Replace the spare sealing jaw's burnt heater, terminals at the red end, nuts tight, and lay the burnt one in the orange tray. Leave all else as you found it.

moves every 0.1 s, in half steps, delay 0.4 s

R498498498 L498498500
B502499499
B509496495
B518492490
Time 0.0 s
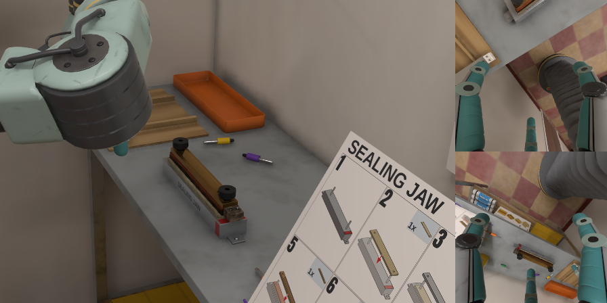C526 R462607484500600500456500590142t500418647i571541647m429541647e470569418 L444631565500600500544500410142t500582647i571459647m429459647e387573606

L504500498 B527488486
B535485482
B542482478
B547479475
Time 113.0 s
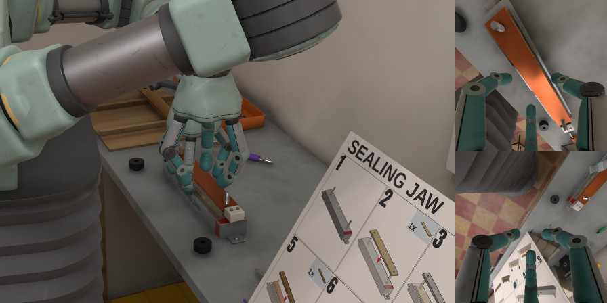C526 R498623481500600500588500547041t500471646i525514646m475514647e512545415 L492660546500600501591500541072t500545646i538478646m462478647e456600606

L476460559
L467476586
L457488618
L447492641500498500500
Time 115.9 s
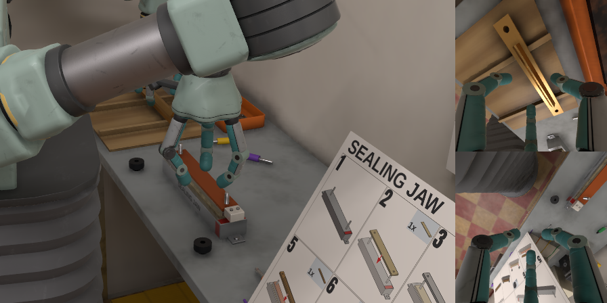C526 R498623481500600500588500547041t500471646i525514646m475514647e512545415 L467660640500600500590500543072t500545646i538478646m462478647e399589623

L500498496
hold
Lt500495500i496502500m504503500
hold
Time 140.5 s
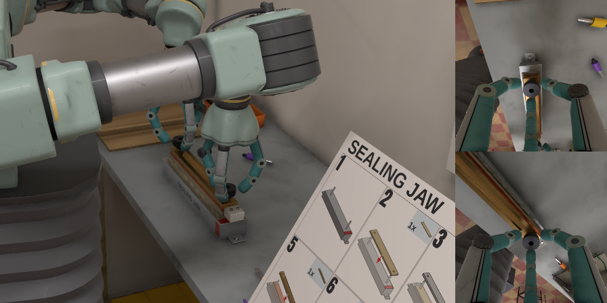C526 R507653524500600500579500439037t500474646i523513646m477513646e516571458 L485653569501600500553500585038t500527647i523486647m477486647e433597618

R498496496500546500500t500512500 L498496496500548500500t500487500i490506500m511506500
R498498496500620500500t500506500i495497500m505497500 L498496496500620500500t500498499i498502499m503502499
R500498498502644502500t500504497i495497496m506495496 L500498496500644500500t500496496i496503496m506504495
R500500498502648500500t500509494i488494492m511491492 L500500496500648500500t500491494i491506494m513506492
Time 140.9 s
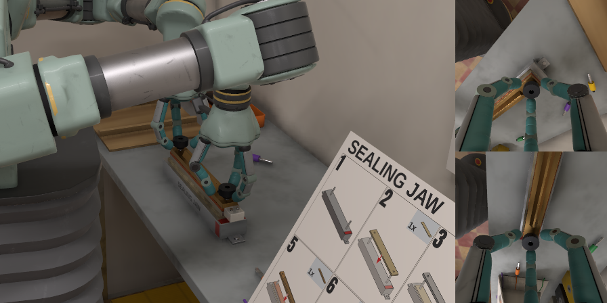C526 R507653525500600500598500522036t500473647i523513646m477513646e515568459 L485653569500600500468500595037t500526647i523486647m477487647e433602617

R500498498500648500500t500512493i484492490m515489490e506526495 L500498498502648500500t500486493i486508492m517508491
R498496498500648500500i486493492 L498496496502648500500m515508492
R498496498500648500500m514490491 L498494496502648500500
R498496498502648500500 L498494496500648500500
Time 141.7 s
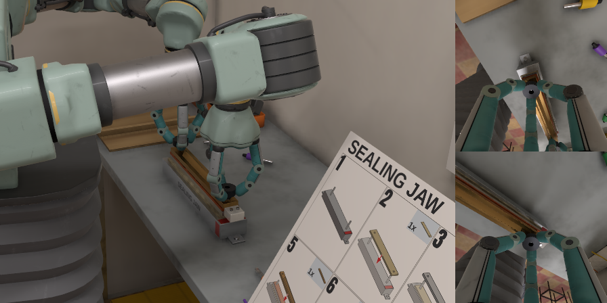C526 R507654524500600500543500410022t500481646i516509646m483511646e516573458 L485653569500600501586500551023t500520646i517491645m483490646e434595618

R498496498500648500500 L498496496500648500500
R498496498502648500500e504538496 L498496496500648500500e506470499
R498496498502648500500 L498494496500650500500
R498496498502648502500i485492492m513488492 L498494496500650500500
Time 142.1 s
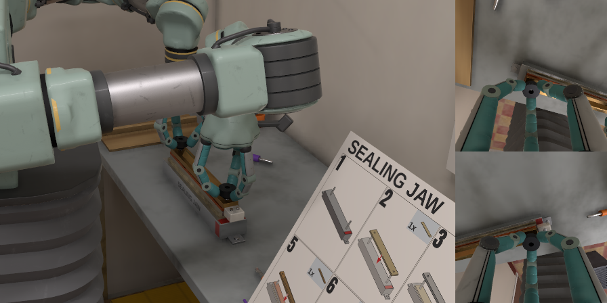C526 R507654524500600500455500411023t500481646i517510646m483511646e517577457 L485653569500600500594500465023t500520646i517490645m483490646e434590618

R498496498500648502500 L498496496500648500500
R498496498500648500500 L498496496500648500500
R500496498500648500500 L498494496500648500500
R500496498500650500500 L498494496500648500500i488509493
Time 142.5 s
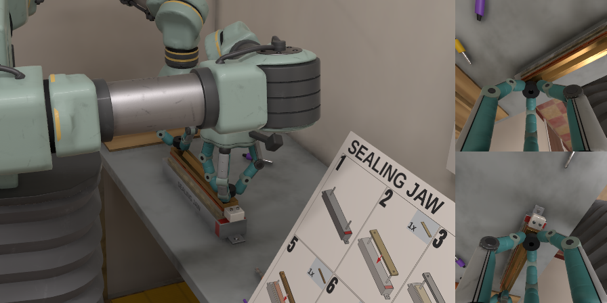C526 R507654524501600500402501479023t500481646i517509646m484511646e518583456 L485653569500600500530500405023t500519646i517490645m483490646e435585618

R500496498502650500500 L498496496500648500500
R500496498500648500500i485494492m512489493 L498496496500648500500
R500496498500640500500 L498496496500640500500
R500496498500598500500 L498494496500598500500
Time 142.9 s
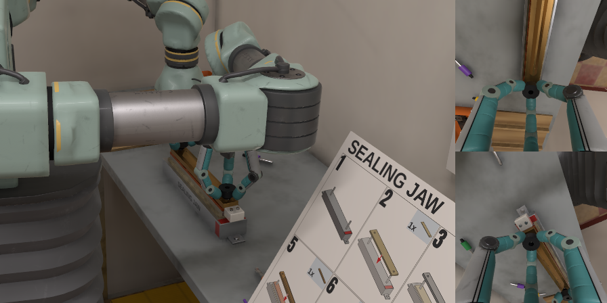C526 R507654524500600500423500563022t500481646i517509646m484510646e518589455 L485653569500600500444500417023t500519646i516490645m483490646e435581618

R500496498502550500500 L498494496502550500500
hold
hold
R500494498500500500500 L498494496500500500500
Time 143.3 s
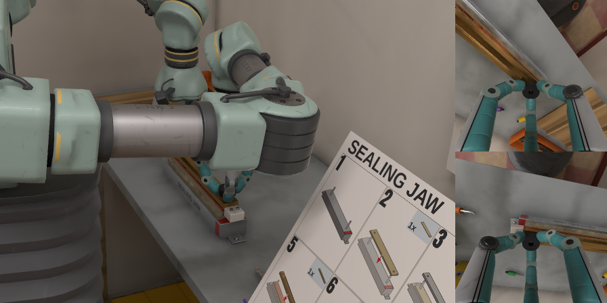C526 R507654524500600500501500600022t500480646i517509646m483510646e518596455 L485654569500600500400500491023t500519646i516490645m483490646e436578617

hold
hold
R500494498500448498500t500509496i489495495m509492495 L498494496500450500500t500491496i491507495m512507494
R500492498502398498500t500503499i496498499m503497499 L498492496500400500500t500497499i497502499m504502499
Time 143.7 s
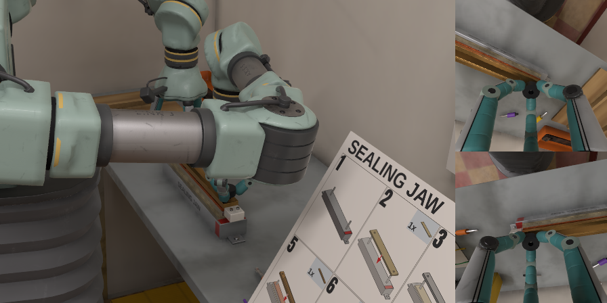C526 R507654525500600500523500597022t500480646i517509646m483510646e517598455 L485654569500600500401500513023t500519646i516490645m483490646e436577617

R500492498502360498500t500499500i501500500m500501500 L498492496500360500500t500501500i500499500m499500500e498516502
R500492496502352500500t500498500i502501500m499502500 L498492498500352500500t500502500i501498500m498500500e500516500
R500494496500350498500t500497499i503501499m498502499 L500494498500350500500t500503499i502498499m497500499
R498496496500350498500t500497499i503501499m496503499 L498496498500352500500t500504500i503498500m497499500
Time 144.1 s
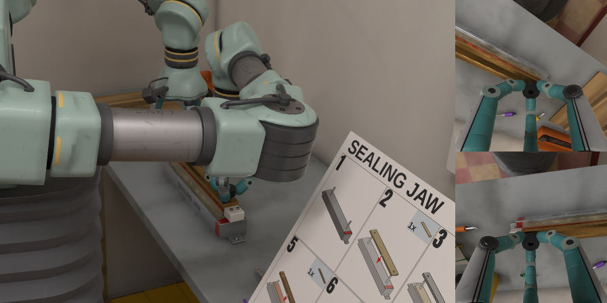C526 R507654525500600500510500600023t500480646i516510646m483509646e517597455 L485653569500600500400500500023t500519646i517491645m483489646e436577617

R498498498500350498500t500497500m497502500 L498498498500352500500m497499500
R498498498500352500500i502501500 L498498498500352500500t500503500
R498496498500352500500m499501501e498472504 L498498498500350500500t500503500i502499500m498499500
R498498496498352500500i501501501m499502501 L498496498500350498500
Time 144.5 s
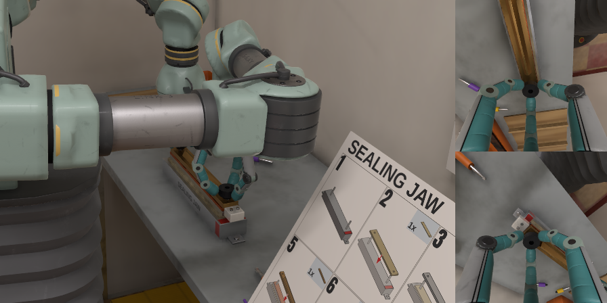C526 R507653524501600501429500571029t500477646i520511646m481511646e518590455 L485653569500600500437500422029t500522646i519488645m480488646e436580617

R496498496500352498500t500499500 L498496498500352498500t500501501i502499501
R498498496500352498500 L498498498500352500500t500501501
R498496498500352500500i501500500 L500498498500352500500
R500496498500352500500 L500498496500352500500
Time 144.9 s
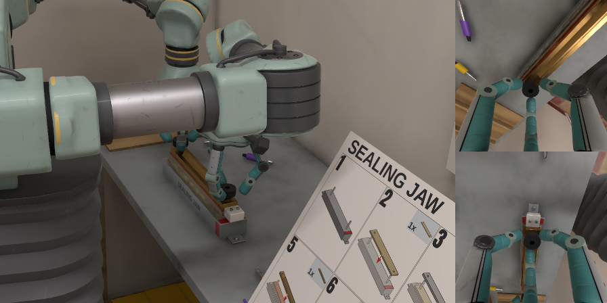C526 R507653525500600501401500488034t500474646i522512646m478512646e518583455 L485653569500600500522500402035t500526646i522487646m477487646e435584618

R500498498500352500500i501501500 L500496496500352500500
R498498496500352500500m499501500 L498498496500352500500
R498496496500352498500 L498496498500352500500
R498496496502352498500 L498498498500352500500
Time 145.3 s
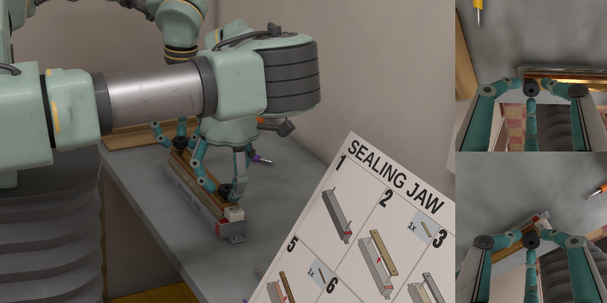C526 R507653525500600500448500415036t500474646i523513646m478513646e517578457 L485653569500600500590500457038t500527647i523486647m477487646e434588618

R500496498502352500500 L498496498500352500500
R494500497500350500500 L498498496500352500500
R498502496500352500500t500499501 L498498496500352500500e505524493
R500502498500352498500 L500502496500352500500
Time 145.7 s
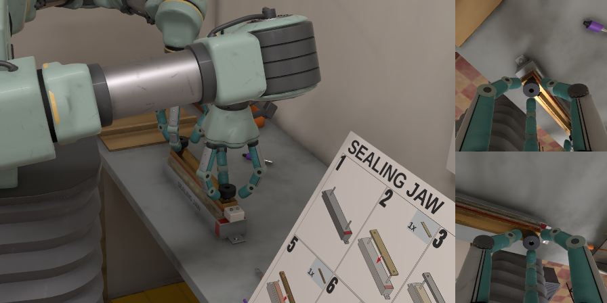C526 R507653525501600500534500406038t500473646i523514647m477514647e516573458 L485653569500600500590500544038t500527647i523486647m477487646e434593618

R500500498500352498500 L500502498500352500500
R500498498500368498500t500504500i497498500m503498500 L500500498500368500500t500495500i496503500m503502501
R498496496500450500500t500512500i490494500m510494500 L498498498500452500500t500487500i489507500m510506501
R498498496500548500500t500512500i490494500m510494500e504516498 L498496496500548500500t500487500m510506500
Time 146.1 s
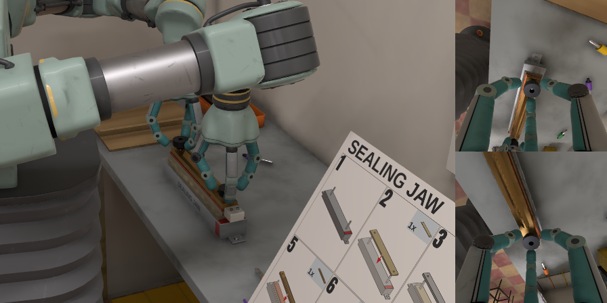C526 R507653524500600500595500468038t500473646i523514647m477514647e516569459 L485653569501600500522500598038t500527647i523486647m477486646e434598617

R498498498500618502500t500506500i495497500m505497500 L498496496500620500500t500498499i497502499m503502499
R500498498500644502500t500503497i497498497m504497497 L500498496500644500500t500496496i494504495m507504495
R500500498500648500500t500508494i490495493m510493493 L500498496500648500500t500490493i489507492m514506491
R500500498500650500500t500512493i485492491m515490490 L500498498500648500500t500486493i486509492m516507491
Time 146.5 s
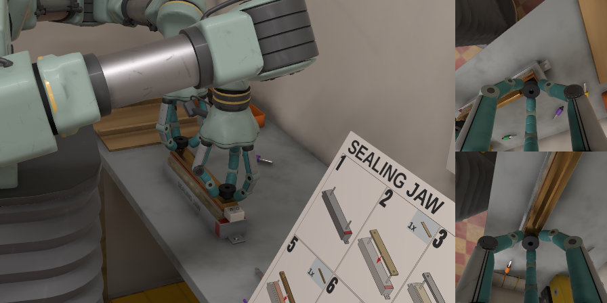C526 R507654524500600500596500527026t500479647i518511647m481511647e515567460 L485653569500600500464500593026t500520647i518490647m481489648e434602617

R498498498500648500500i486493492m513490492 L498496498500648500500
R498496498502648500500t500511495i487493493 L498494496502648500500m513507493
R500496498502648500500 L498494496502648500500
R498496498500650500500 L498494496500648500500
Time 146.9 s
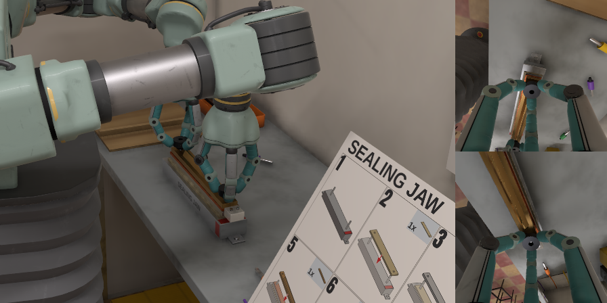C526 R507654524500600500584500446023t500480646i517509646m483511646e516571458 L485654569500600500545500589023t500520646i516491646m483491646e434598617

R498496498500650500500 L498494496500648500500
R498496498500648500500 L498494496500648500500
R498496498500648500500 L498494496500650500500
R498496498500648500500 L498496496500650500500
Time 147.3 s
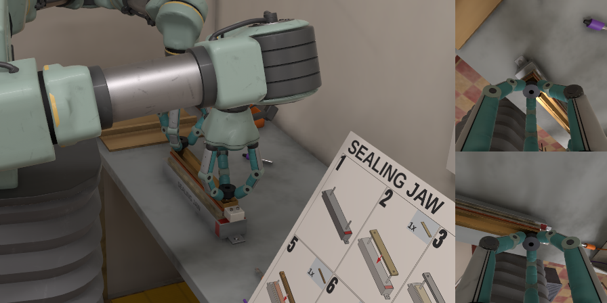C526 R507654524500600500510500401023t500481646i517510646m483511646e517574457 L485654569500600501598500520023t500520646i517491646m483490646e434593618

R498496498500648500500e503536494 L498496496500648500500
R498496498502648500500 L498496496500648500500e506472499
R498496498502648500500 L498496496500648500500
R498496498500648500500 L498494496500648500500t500489495i486510492m513509493
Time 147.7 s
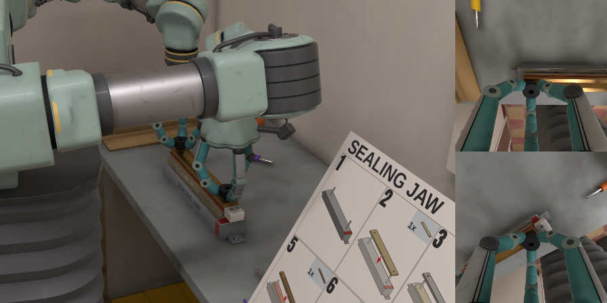C526 R507654524500600500428500430023t500481646i517510646m483511646e517578457 L485654569500600500576500435023t500520646i517491646m483490646e435589618

R498496498500650500500i485494493m511488493 L498496496500648500500
R498496498500650500500 L498494496500648500500
R500496498502648500500 L498496496500648500500
R500496498502648500500 L498494496500648500500
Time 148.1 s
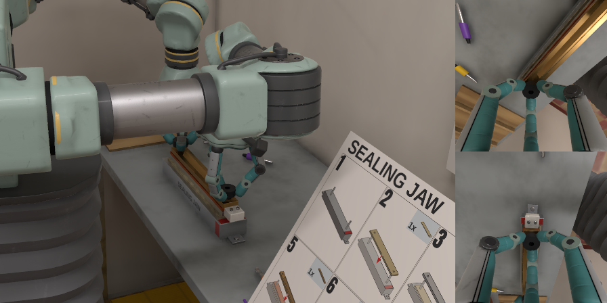C526 R507654524500600500401500513023t500481646i518509646m484511645e518584455 L485654569500600500497500400023t500519646i516490646m483490646e435584618

R500496498502648500500e496550498 L498496496502648500500
R500496498500640502500 L498496496502640500500
R500496498500598502500 L498496496500600500500e508480495
R500496498500550500500 Li489512493
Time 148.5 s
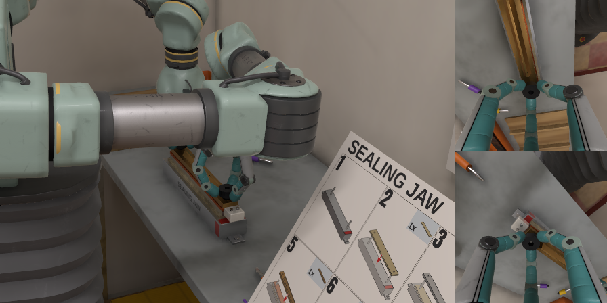C526 R507654524501600500448500586023t500481646i517509646m484510645e518590455 L485654569500600500420500440023t500519646i516490646m483490646e436580618

hold
hold
L498496498502500500500
hold
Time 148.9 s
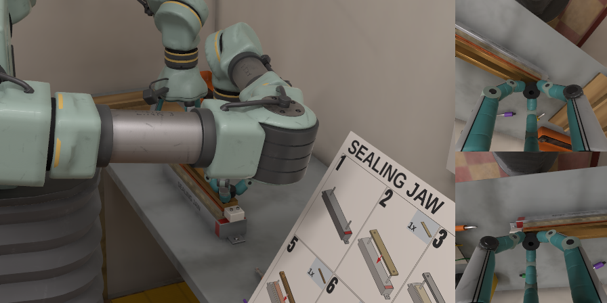C526 R507654524500600500520500598023t500480646i517509646m483509645e517598455 L485654569500600500401500510023t500519646i515490646m482491646e436577617

Li489512493m515507492
R500496498500492500500t500509496i489495495m509493495 L498494498500492500500t500491497i492508495m512505495
R500492498500450500500t500503499i496498499m503497499 L498492498500450500500t500497499i497503499m504502499
R500490498500402500500t500499500i501500500m499500500 L498490498500402500500t500501500i500499500m499500500
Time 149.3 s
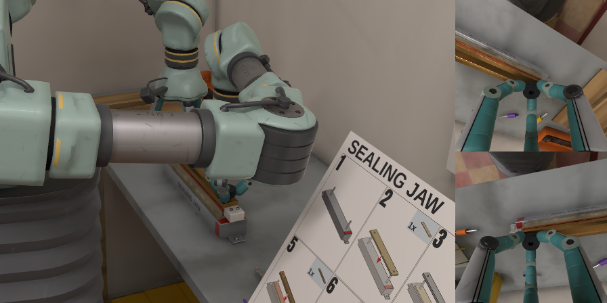C526 R507654524500600500523500597023t500480646i517509646m483509646e517598455 L485654569500600500401500513023t500519646i515490646m482491646e436576617

R500490498502364498500t500498500i502501500m498501500 L498490496500368500500t500502500i501498500m497500500
R500492496502352498500t500497499i503501499m498502499 L498492496500356500500t500503499i501498499m496500499
R498496496500350498500t500497500i503501500m497503500 L498496496500352500500t500504499i502497499m496499499
R498498496498352500500t500497500i502501500 L498498498500352500500t500504500i504497500m497498500
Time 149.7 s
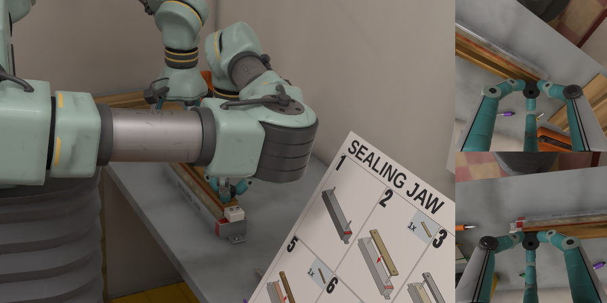C526 R507654525500600500509500600024t500479646i517510646m482509646e517597455 L485654569500600500400500497024t500520646i517491646m482489647e436576617

R496498498498352500500 L498498498500352500500t500503501i504498501
R498498498500352500500i501501500m498501500 L498498498500352500500t500502501
R498498496500352500500t500499500i502501500 L498496498500352500500
R498498496500352500500m498502501 L498496498500352500500i501500500m500499500
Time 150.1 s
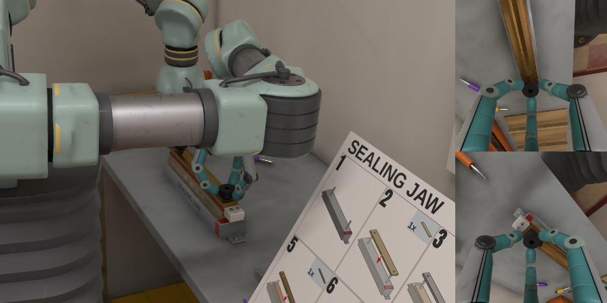C526 R507653524501600500429500570031t500476646i521511646m480511646e518590455 L485653569500600500437500422032t500524646i519488646m478489646e436580618

R498496496500352500500 L500496498500352498500
R498496498500352500500 L500498498500352498500e498522500
R498496498500352500500 L500498498500352500500
R498498498502352500500i500501500 L498498496500352500500
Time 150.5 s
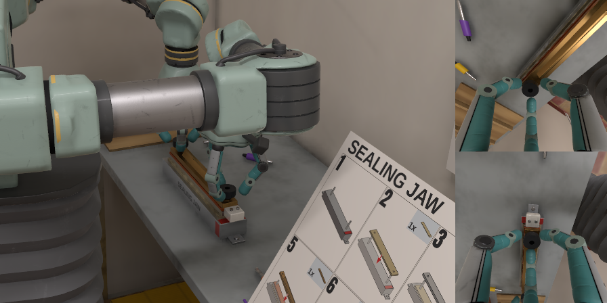C526 R507653525500600500401500488035t500474646i522512646m478512645e518583456 L485653569500600500522500402037t500526647i523487647m477487646e435584618

R498498496502352500500 L498498496500352500500
R500498496502352498500 L498498496500352500500
R500496498500352498500 L498496498500352500500
R498496498500352498500t500499500 L498496498500352500500
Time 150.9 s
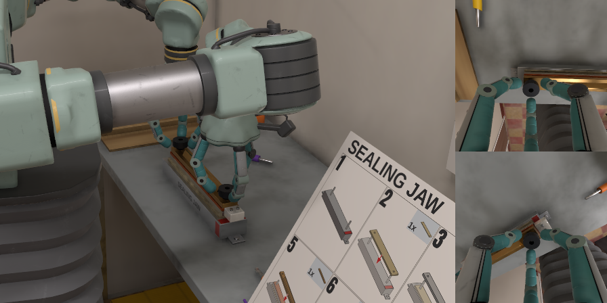C526 R507653525500600500448500415037t500474646i523513646m477513647e517577457 L485653569500600500590500456037t500527647i523487647m477487646e434588618

R498496498500352500500e496490504 L500498498500352500500
R491500495498350500500 L498498496500352500500
R497502494500352500500t500499501 L500500496500352500500e504526496
R500504498500352498500 L502502498500350500500
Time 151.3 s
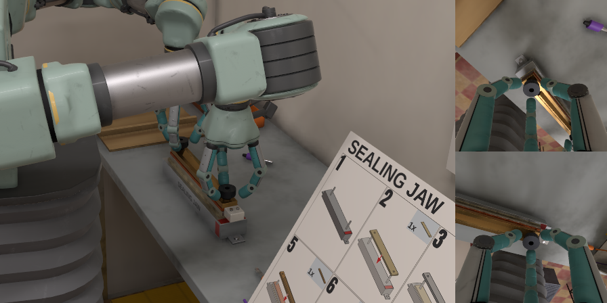C526 R507653525501600501534500406037t500473646i523514646m477513647e516573458 L485653569500600500590500543037t500527647i523487647m477487646e434593618

R500504498500352500500 L500504500500352500500
R498500498500368500500t500504500i497498501m504498500 L498502498500368500500t500496500i496502500m502503501
R498496498500450500500t500513500i491494501m511494500 L498498498500452500500t500488500i489506500m509506500
R498496496500548500500t500513500i490494500 L498496496500548500500t500488500m510506500
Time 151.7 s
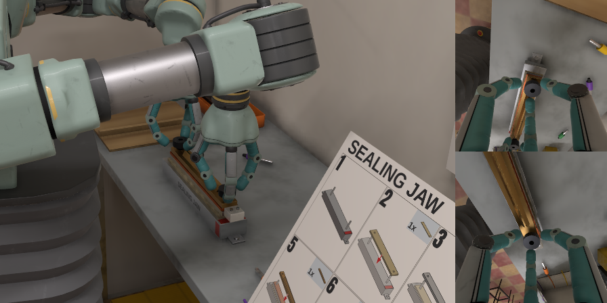C526 R507653524500600500595500468038t500473647i523514646m477513647e516570459 L484653569500600500522500597037t500527647i523487647m478486646e434598617

R498498496500618500500t500502499i497498499m503499499 L500496496500618500500t500498499i497502499m503502499
R500498498500644500500t500505496i494497496m507494495 L500496496500644500500t500495496i494504495m509504495
R500500498500648500500t500510494i487493492m513490491 L500498496500648500500t500489493i488508492m515507491
R500498498500648500500t500513494i484492491m515488490 L498496498502648500500t500486493i486509491m517508491
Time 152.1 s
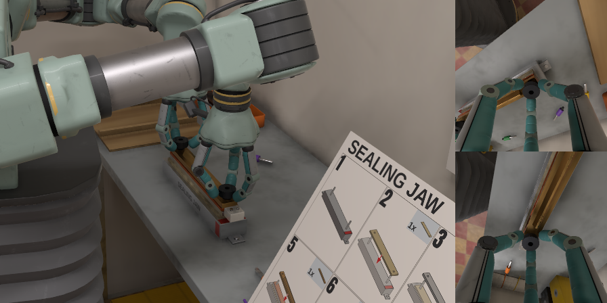C526 R507654525500600500596500527026t500479648i519511647m482511647e515568459 L485654569500600500464500593026t500520647i518490647m481489647e433602617

R498496498502648500500i486493492 L498494496502648500500m515507492
R498496498502648500500 L498494496500648500500i487511492m517501493
R500494498502650500500t500511495i485493493m513488492e506528497 L498496496500650500500
R500496500500650500500i483494492 L498496498500648500500t500488495i486511492m516500494
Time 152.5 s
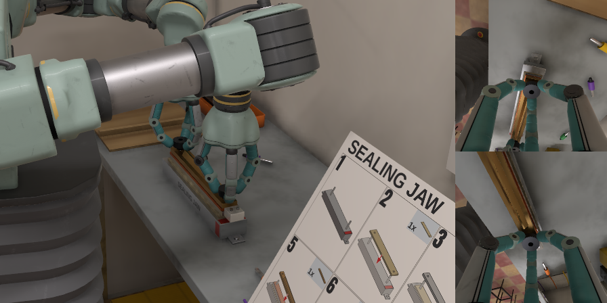C526 R507654524500600500584500446024t500480646i517509646m483511646e516570459 L485654569500600500545500589024t500520646i517490646m482493646e434598617

R500496498500650500500 L498494498500648500500
R500496498500648500500t500509495i486495493m512490493 L498494498500648500500
R498494498500648500500t500511495i484494493m514489492 L498494498500648500500
R498496498500648500500 L498494498500648498500
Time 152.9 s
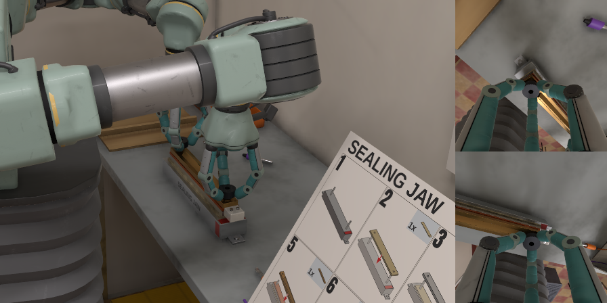C526 R507654524500600500510500401023t500481646i518509646m484511646e517574458 L485654569500600500598500520023t500519646i517490646m482493645e434593618

R498494498500650500500 L498494498500648498500
R498496498500648500500e503540494 L498494498500648500500
R498494498500648500500 L498496498502650500500
R498496498500648500500 L498494496502650500500e508470497
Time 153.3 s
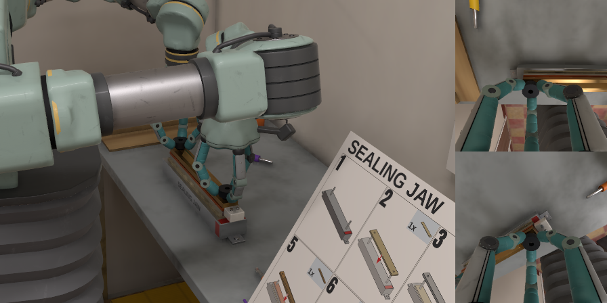C526 R507654524500600500428500430023t500481646i517510646m483510646e517578457 L485654569500600500577500436023t500519646i518490646m483492646e435589618

R500496498500650500500i483495492m511487493 L498494498500648500500
R498496498500650500500t500510496i485496493m510489494 L500494498500648500500
R498494498500648500500t500511495i483495492m512488493 L500494498500648500500
R498496498502648500500m513489492 L500494496500648500500
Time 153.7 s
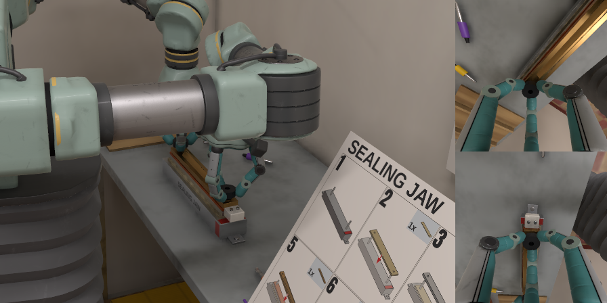C526 R507654524500600500401500513023t500481646i518509646m485511646e518584456 L485654569500600500497500400023t500519646i518490646m483491646e435585618

R500496498502648500500i484495492 L500494496500648500500t500490495i485512491m516504493
R500494498502640500500t500512494 L500494496500640500500
R500494498500598500500 L500494496500600500500
R500496498500550500500
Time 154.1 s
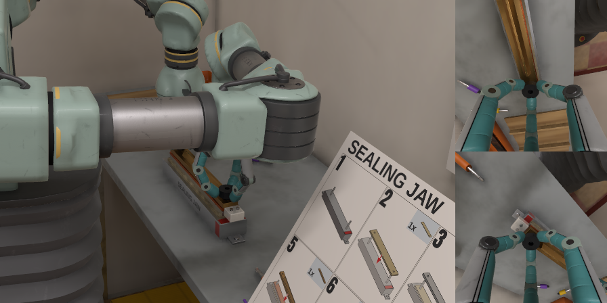C526 R507654524500600500449500586023t500480646i517509646m483509646e518591455 L485654569500600500420500440023t500519646i518490646m483491646e436580618

L496496496500516500500t500488495i490517492m516503493
hold
hold
R500492498500450500500t500509496i489496495m510492495 L498492496500450500500t500491496i490509494m511503495
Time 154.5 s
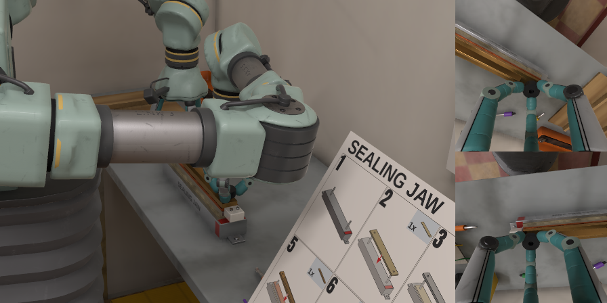C526 R507654524500600500520500598023t500480646i517510646m483509646e517597455 L485654569500600500401500510023t500520646i515488646m483491646e436577617

R500488498500398500500t500503499i496499499m504497499 L497490494500400502500t500497499i496503499m504501499e504506500
R500488498500360498500t500499500i501500500m500501500 L497490494500360502500t500501500i500499500m499500500
R500490498502350498500t500498500i502501500m499502500 L497490494500352500500t500502500i501498500m498500500
R498492496502350500500t500498499i503501499m498502499 L498494496500350500500t500503499i502498499m497501499
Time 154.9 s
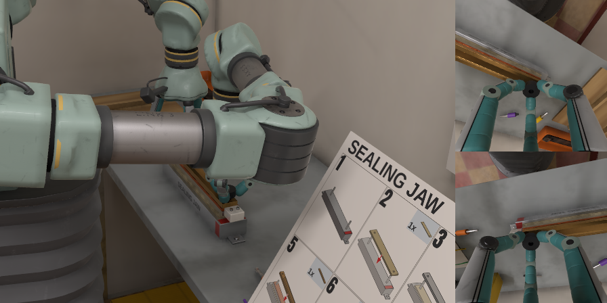C526 R507654525500600500523500597023t500480646i517509646m483509646e517598455 L485654570501600500401501513023t500520646i517490646m484490646e436576617

R498496496500350500500t500496500i503501500m496503500 L496496498500352500500t500504500i503497500m496500500
R498498498500352500500t500497500i503501500 L498498498500352500500t500504500i504498500m496500500
R498498498500352498500m497502500 L498498500500352500500m497499500
R498498498500352498500t500499500 L498498498500352500500t500502500m498499500
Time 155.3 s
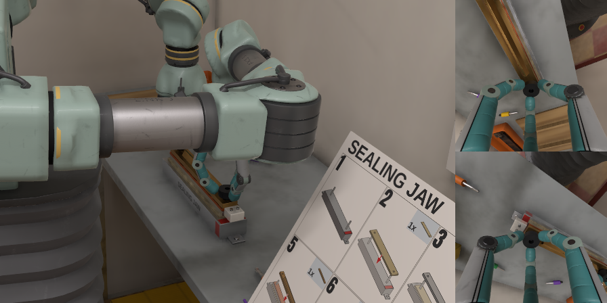C526 R507653525501600500446500584027t500478646i519512647m482510646e518591455 L485653569500600500421500438028t500522646i518489646m482487647e436578617

R498496496500352498500t500499500i501501500m499502500 L498498498500352500500i502500500
R498498496500352500500m499502501 L498496496500352500500
R498496496500352500500m498502501 L498496498500352500500
R498498496500352500500 L498498498500352500500
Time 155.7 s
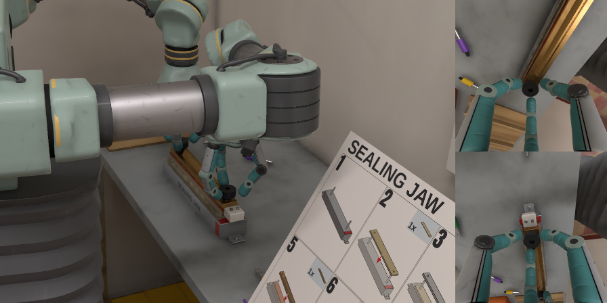C526 R507653525501600501401500511034t500474646i522513646m478511646e518584455 L485653569500600500499500400036t500526646i522487646m478487646e435583618

R498496498500352498500 L500498498500352500500e502522498
R498498498500352498500 L500498496500352500500
R498496498500352498500e495486511 L500496496500352500500
R500498496500352500500 L498498496500352500500
